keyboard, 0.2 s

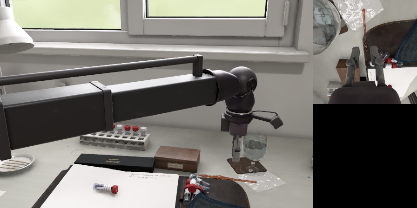R 200 380 749, 0 100 2, -17 2 -99, 20. Camera 459, 0 30 95, 100 1 0

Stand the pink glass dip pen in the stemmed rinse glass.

> f20
